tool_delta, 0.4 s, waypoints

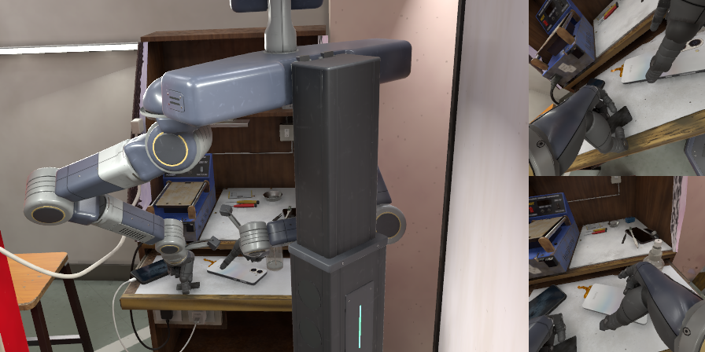R -110 710 1301, -55 75 37, 55 -1 84, 64, tips 15 -7 124, 15 100 125, 6 44 74, -10 40 67, -21 39 60. L -239 771 1256, 0 100 0, 4 0 -100, 19, tips 16 -20 106, 17 -65 108, 7 -44 71, -10 -41 63, -21 -39 57. Camera 1524, -2 35 94, 100 5 0

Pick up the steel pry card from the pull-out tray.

R500500500500500500501t500499500i500501500m500500500r500500500l500500500 L495532497501500500499t501499500i500501499r500500501l500500501
